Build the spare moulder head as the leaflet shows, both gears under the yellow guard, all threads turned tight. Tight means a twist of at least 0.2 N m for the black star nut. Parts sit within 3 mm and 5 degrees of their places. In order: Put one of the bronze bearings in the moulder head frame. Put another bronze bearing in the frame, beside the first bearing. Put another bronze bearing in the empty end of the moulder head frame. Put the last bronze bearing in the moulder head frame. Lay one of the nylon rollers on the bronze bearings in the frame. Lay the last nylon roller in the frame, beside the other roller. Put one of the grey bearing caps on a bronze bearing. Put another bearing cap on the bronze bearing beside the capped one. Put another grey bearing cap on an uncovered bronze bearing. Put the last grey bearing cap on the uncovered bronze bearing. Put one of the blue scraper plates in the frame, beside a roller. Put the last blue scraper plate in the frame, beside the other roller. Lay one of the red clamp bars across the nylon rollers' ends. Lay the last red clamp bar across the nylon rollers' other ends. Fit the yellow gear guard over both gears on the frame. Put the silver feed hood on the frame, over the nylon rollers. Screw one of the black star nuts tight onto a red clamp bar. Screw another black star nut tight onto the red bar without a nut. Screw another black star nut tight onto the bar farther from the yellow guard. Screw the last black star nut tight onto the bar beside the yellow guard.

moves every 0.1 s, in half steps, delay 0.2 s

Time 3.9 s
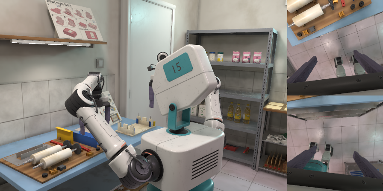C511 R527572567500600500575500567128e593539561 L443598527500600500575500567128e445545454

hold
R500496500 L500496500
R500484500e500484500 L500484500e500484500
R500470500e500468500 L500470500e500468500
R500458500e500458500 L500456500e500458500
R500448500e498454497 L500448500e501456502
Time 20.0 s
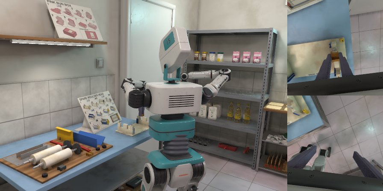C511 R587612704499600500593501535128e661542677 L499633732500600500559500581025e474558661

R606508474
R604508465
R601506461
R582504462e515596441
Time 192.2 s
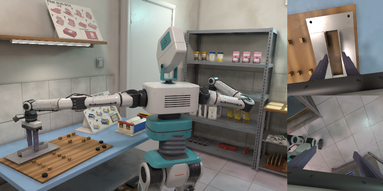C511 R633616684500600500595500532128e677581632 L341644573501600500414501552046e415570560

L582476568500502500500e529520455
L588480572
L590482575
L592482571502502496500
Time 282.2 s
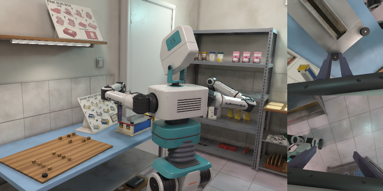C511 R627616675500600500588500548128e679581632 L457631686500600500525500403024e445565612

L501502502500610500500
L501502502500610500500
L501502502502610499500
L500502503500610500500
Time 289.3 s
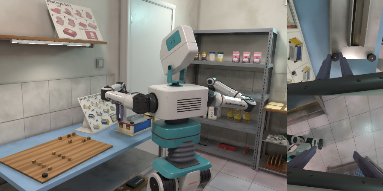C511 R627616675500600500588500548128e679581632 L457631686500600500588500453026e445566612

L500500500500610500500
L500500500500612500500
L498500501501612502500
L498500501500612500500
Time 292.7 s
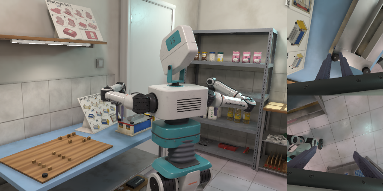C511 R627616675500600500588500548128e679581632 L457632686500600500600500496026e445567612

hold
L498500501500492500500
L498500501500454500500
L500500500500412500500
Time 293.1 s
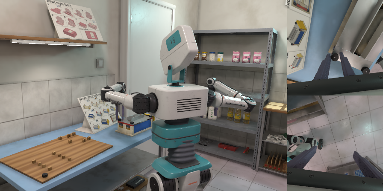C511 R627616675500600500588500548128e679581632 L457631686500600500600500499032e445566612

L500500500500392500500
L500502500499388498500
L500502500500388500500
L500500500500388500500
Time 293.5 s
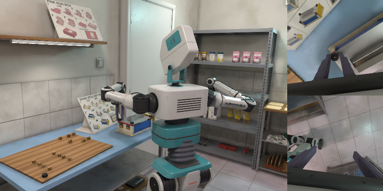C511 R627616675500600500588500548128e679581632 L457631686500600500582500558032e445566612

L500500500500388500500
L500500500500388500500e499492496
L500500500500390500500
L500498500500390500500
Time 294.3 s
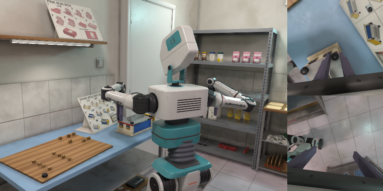C511 R627616675500600500588500548128e679581632 L457631686500600499427500568032e446566612

L500500500501388502500
L500500500501390502500
L500500500500390500500
L500500500500388500500
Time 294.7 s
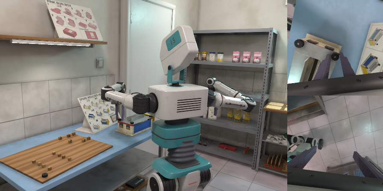C511 R627616675500600500588500548128e679581632 L457632686500600500400500502032e445566612

L500500500500388500500
L500500500500388500500
L500500500500388500500
L500500500500388500500
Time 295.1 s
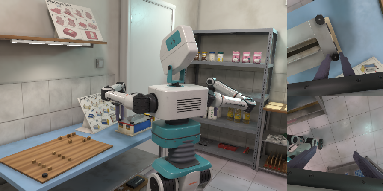C511 R627616675500600500588500548128e679581632 L457631686500600500431500427032e445566612

L500500500500390500500
L500500500500390500500
L500500500500388500500
L500500500500388500500
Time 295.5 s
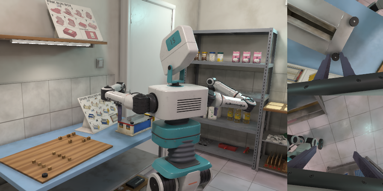C511 R627616675500600500588500548128e679581632 L457631686500600500508500400032e445566612

L500500500500388500500
L500500500500396500500
L500500500500434500500
hold
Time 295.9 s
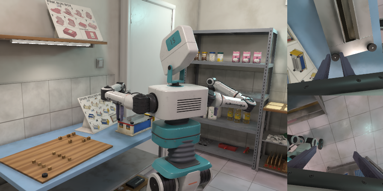C511 R627616675500600500588500548128e679581632 L457631686500600500579500439032e445566612

hold
hold
L500500500500500500481
hold
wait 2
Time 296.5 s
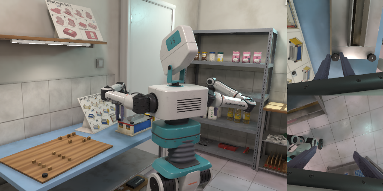C511 R627616675500600500588500548128e679581632 L457632686500600500589500455032e445566612

hold
hold
L500500500500526500500
L500500500500570500500
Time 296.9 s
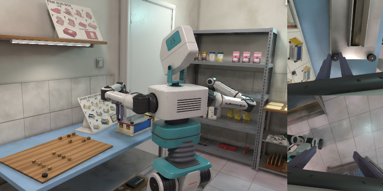C511 R627616675500600500588500548128e679581632 L457632686500600500589500455024e445566612

L500500500500600500500
L500500500500610500500
L500500500500612500500
L498500501500612500500
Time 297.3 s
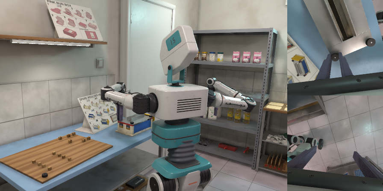C511 R627616675500600500588500548128e679581632 L457632686500600500553500415024e445566612

L498500501500612500500
L498498501500612500500
L500498503501612502500
L500498503501614502500
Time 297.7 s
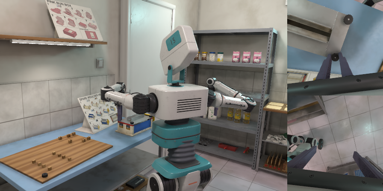C511 R627616675500600500588500548128e679581632 L457632686500600500473500404024e445566612

L500498503500614500500
L500498503500612500500
L501498504503612500500
L501498504503612500500
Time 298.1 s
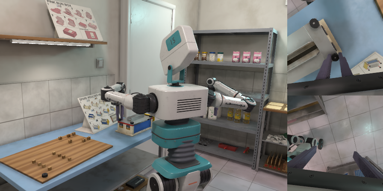C511 R627616675500600500588500548128e679581632 L457632685500600499411500455024e445566612

L501498504502614499500
L501498504500614500500
L501498504502612499500
L502498503502612499500
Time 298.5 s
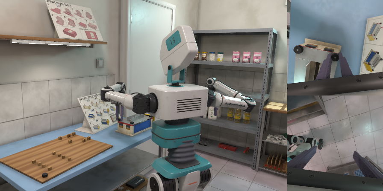C511 R627616675500600500588500548128e679581632 L457632685500600500407500536024e445566612

L504498505502614499500
L504498505500614500500
L502498503500612500500
L504498502502612499500
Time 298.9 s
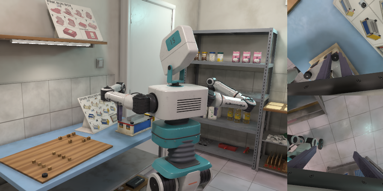C511 R627616675500600500588500548128e679581632 L457632686500600500464500593024e445567612

L504498502500614500500
L504498502500614500500
L504498502500614500500
L503498500500614500500
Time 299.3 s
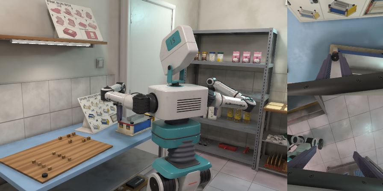C511 R627616675500600500588500548128e679581632 L457632686500600500545500589024e445567612

L503498500500614500500
L503498500500614500500
L503498500500588500500
L502498499499544498500
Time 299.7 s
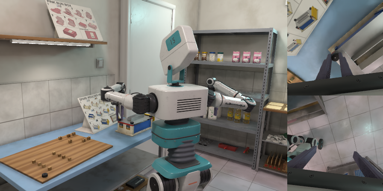C511 R627616675500600500588500548128e679581632 L457632686500600500597500526024e445567612

hold
hold
L502498499500502500500
hold
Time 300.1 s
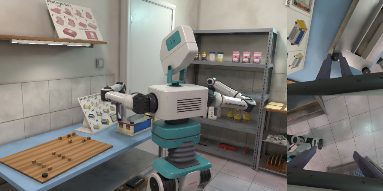C511 R627616675500600500588500548128e679581632 L457632686500600500600500497024e445567612

hold
L502498499500500500510
L502498499500500500508
hold
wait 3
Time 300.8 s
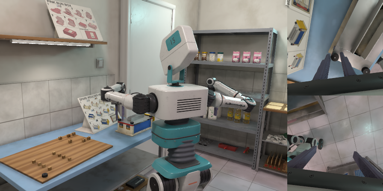C511 R627616675500600500588500548128e679581632 L457631686500600500600500497034e445567612

L498500501500476500500
L498500501500432500500
L500500500500400500500
L500500500500390500500
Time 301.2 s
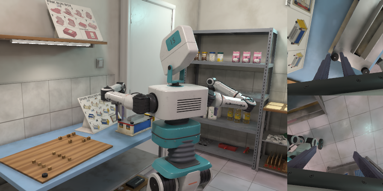C511 R627616675500600500588500548128e679581632 L457631686500600500600500503032e445567612

L500500500500390500500
L500500500500390500500e501494502
L500500500500390500500
L500500500500390500500
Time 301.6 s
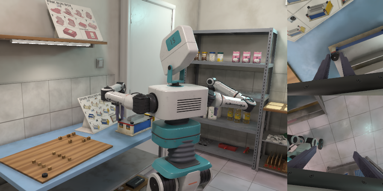C511 R627616675500600500588500548128e679581632 L457631686500600500561500579032e445566612

L502500499502390499500
L502500499502390499500
L500500500500388500500
L498500501500388500500
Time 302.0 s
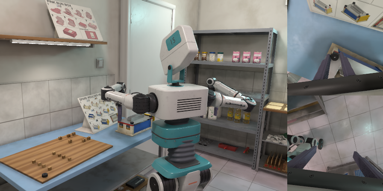C511 R627616675500600500588500548128e679581632 L457631686500600500493500600032e445566612

L500500500500390500500
L500500500500390500500
L500500500500390500500
L500500500500390500500
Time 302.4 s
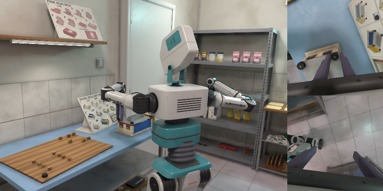C511 R627616675500600500588500548128e679581632 L457631686500600500416500554032e445566612

L500500500500414500500
L500500500500458500500
hold
hold
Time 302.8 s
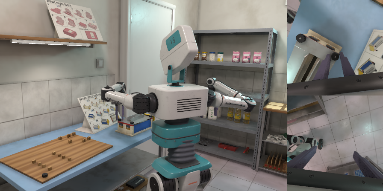C511 R627616675500600500588500548128e679581632 L457631686500600500401500488032e445566612

L500500500500500500481
hold
hold
hold
L502500499502508499500
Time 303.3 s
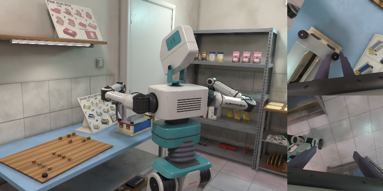C511 R627616675500600500588500548128e679581632 L457631686500600500401500486025e445566612

L502500499502546499500
L501500502500588500500
L501500502500608500500
L501500502500612500500
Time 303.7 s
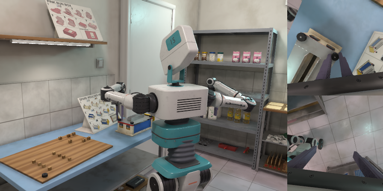C511 R627616675500600500588500548128e679581632 L457631686500600500400500500024e445566612

L501500502500612500500
L501500502500612500500
L501500502500612500500
L501500502500614500500
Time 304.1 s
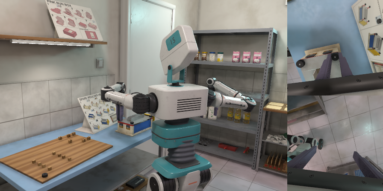C511 R627616675500600500588500548128e679581632 L457631686500600500438500579024e445566612

L501500502500614500500
L498500501500614500500
L497500502500614500500
L497500502500606500500
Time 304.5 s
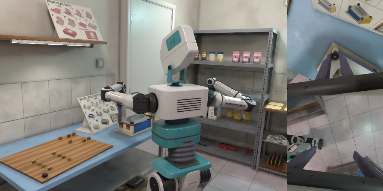C511 R627616675500600500588500548128e679581632 L458631686500600500505500600026e445566612

L500500503500566500500
L501500502500526500500
hold
hold
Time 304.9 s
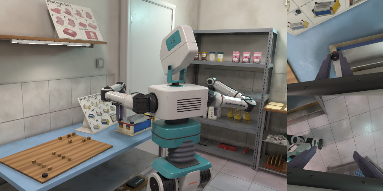C511 R627616675500600500588500548128e679581632 L457631686500600500567500574026e445566612

L501500502500548500500
L501500502500588500500
L501500502502566499500
L501500502502526499500
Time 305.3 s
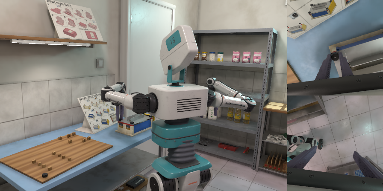C511 R627616675500600500588500548128e679581632 L457631686500600499577500563026e445566612

hold
L501500502500500500500
L501500502500506500500
L501500502500546500500
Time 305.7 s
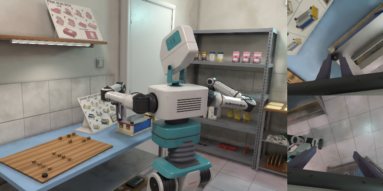C511 R627616675500600500588500548128e679581632 L457631686500600500593500537024e445567612

L501500502500582500500
L503500500500566500500
hold
hold
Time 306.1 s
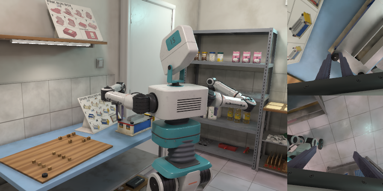C511 R627616675500600500588500548128e679581632 L457631686500600500600500509026e445567612

hold
L502500499500502500510
L502500499500502500506
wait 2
L500500500
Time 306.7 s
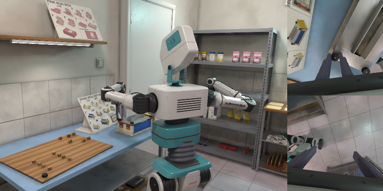C511 R627616675500600500588500548128e679581632 L457631686500600500600500498026e445567612

hold
L497500500500476500500
L500500500500432500500
L500500500500400500500
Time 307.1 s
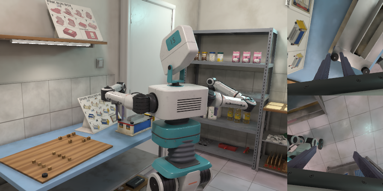C511 R627616675500600500588500548128e679581632 L457631686500600500600500499032e445567612

L500500500500390500500
L500500500500388500500
L500500500500388500500
L500500500500388500500
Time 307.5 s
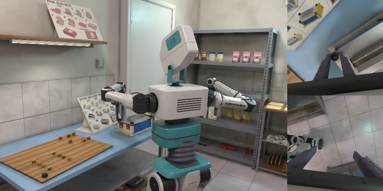C511 R627616675500600500588500548128e679581632 L457631686500600500582500557032e445567612

L500500500500388500500e499492496
L500500500500388500500
L500498500500388500500
L500500500500388500500
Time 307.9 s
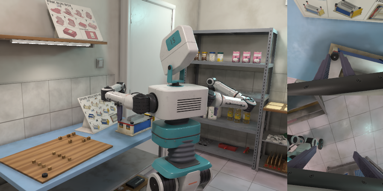C511 R627616675500600500588500548128e679581632 L457632686500600500512500599032e445566612

L500500500500390500500
L500500500500414500500
L500500500500458500500
hold
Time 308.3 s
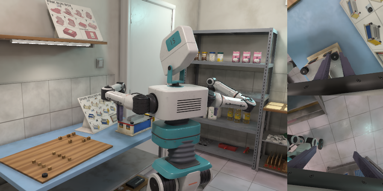C511 R627616675500600500588500548128e679582632 L457631686500600500434500575032e446566612

hold
L500500500500500500481
hold
hold
hold
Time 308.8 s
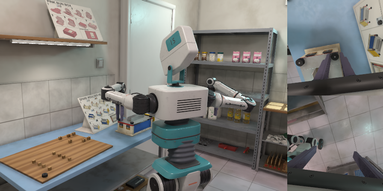C511 R627616675500600500588500548128e679582632 L457631686500600500421500562032e446566612

hold
hold
L500500500500508500500
L500500500500546500500
L500500500502590499500
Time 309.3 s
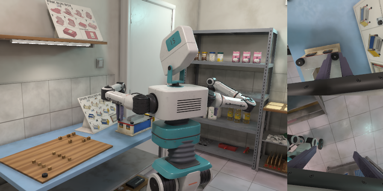C511 R627616675500600500588500548128e679582632 L457631686500600499421500562025e446566612

L500500500502610499500
L497500500500606500500
L498500501500566500500
L500500503500526500500
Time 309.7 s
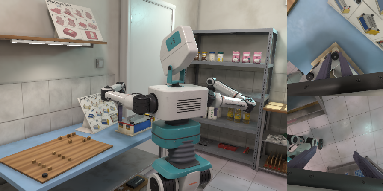C511 R627616675500600500588500548128e679582632 L457631686500600500482500598026e445566612

hold
hold
L500500503501548502500
L500500503501594502500
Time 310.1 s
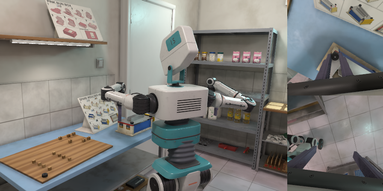C511 R627616675500600500588500548128e679582632 L457631686501600500492500600025e445566612

L500500503500612500500
L500500503500614500500
L501500502502614499500
L503500500502606499500
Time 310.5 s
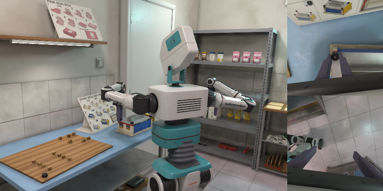C511 R627616675500600500588500548128e679582632 L457631686500600500554500584026e445566612

L501500502500568500500
hold
hold
hold
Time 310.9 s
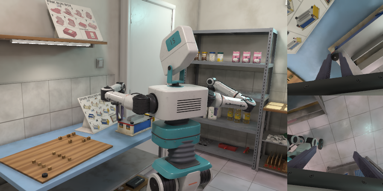C511 R627616675500600500588500548128e679582632 L457631686500600500592500538024e445566612

L501500502500546500500
L501500502500586500500
L503500500500568500500
L502500499
